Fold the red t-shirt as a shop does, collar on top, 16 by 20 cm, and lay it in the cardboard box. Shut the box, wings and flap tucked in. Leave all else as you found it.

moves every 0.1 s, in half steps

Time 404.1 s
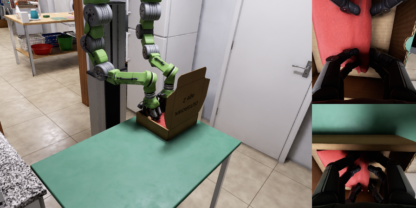C529 R508680530514599504427508567017t518483645i518515645m482517645r482484645e433627567 L528680552498599485427509568025t519521647i518480646m482479646r482521646e498612632

Rt500504499i500494499m500494499r500506499
Rt500500501i500500501m500500501r500500501
Ri500503502m500503502r500498502
Rt500499501r500498501
Ri500502501m500502501r500498501
Ri500502501m500502501r500498501
R499498501t500499501r500498501 L497498503
R496496504i500502501m500502501r500498501 L495496506501500501500
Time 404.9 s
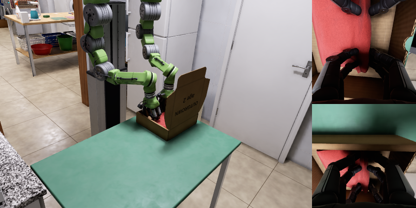C529 R507680530514599504427508567013t518484646i518514646m482515646r482486646e433627567 L528680552498599485427509568025t519521647i518480646m482479646r482520646e498612632

R495492506 L493494507
R493488507501502501500 L493490507501500501500
R493486507503502503500t500501500 L493486507503500503500
R493482507 L493482507
R493478507t500495500i500506500m500505500r500495500 L493478507
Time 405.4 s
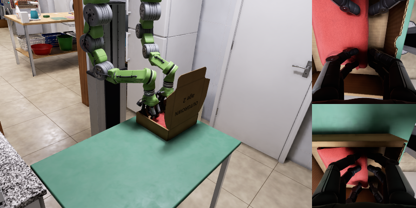C529 R506676532513599505427506568014t518485646i518515646m482516646r482485646e432626567 L526677554496599487427506568025t519521647i518480646m482479646r482520646e498611632

R493472507t500495500 L493470507
R493466507499500499500 L493466507499500499500
R495460506497500497500 L496460504497500497500
R496458504496498496500 L496458504496500496500
R497454500493500493500 L500454503493500493500
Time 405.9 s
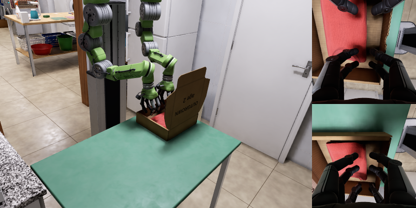C529 R505667532516599502427510568025t518480646i518521646m482521646r482480646e431625568 L525667555499599484427510567025t519521647i518480646m482479646r482520646e497608635

R499454499491500492500 L503454503493500490500
R500454494491500492500 L507452501493500490500
R502452491491500492500 L511454502493500490500
R502452489493500490500 L514454502491500492500
R504454490494500492500 L516454501493500493500
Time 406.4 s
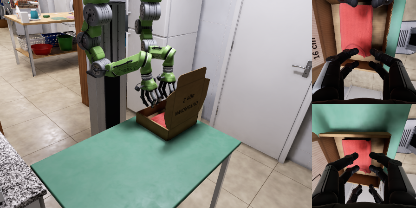C529 R506654530524597495428521567025t518480646i518521646m482521646r482480646e429623569 L528654555507597476428521566025t519521647i518480646m482479646r482520646e495606640

R504458487493500493500 L516456501494500492500
R504460487494500495500 L516460501495500493500e500498500
R504464490494500495500 L516466501494500495500e503506497
R502474491496500496500e504498498 L511474500496500496500e501512496
R501486496e501494499 L506486503
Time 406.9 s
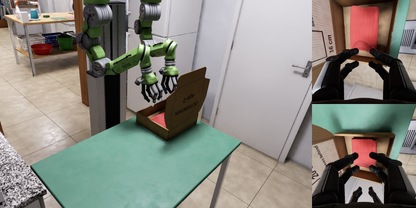C529 R507646527528595490430528565025t518480646i518521646m482521646r482480646e431621568 L532646554511595472429528565025t519521647i518480646m482479646r482520646e495606640

Re500496500
L499500501
hold
hold
R500510503503500503500t500497500i500503500m500503500r500497500 L499510501503500503500t500503500i500497500m500497500r500503500
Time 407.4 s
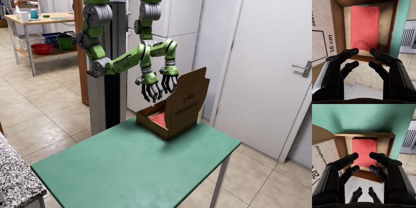C529 R507646527528595490430527565025t518480646i518521646m482521646r482480646e431621568 L533646554511596473429527565025t519521647i518479646m482479646r482520646e495606640

R500522506503500506500 L496522502507500504500
R500532506505500510500 L494530500509500505500
R500536506506500511500 L494536500510500507500
R502540507506500511500 L496540502510500507500
R502542507508500512500 L496542502512498508500
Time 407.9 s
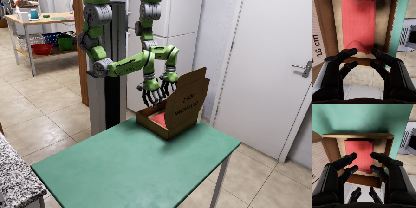C529 R508655528519598495427517567030t518477646i518523646m482523646r482477646e433622567 L532655555506598482428517567031t519524647i518477646m482477646r482523646e497606636

R502544507509500514500 L494544503513498509500
R500548506508500512500 L496546502513500509500
R499548504508500512500 L496548502512500508500
R497548503506500511500 L494548503509500508500
R497546503506500508500 L494546503507500507500
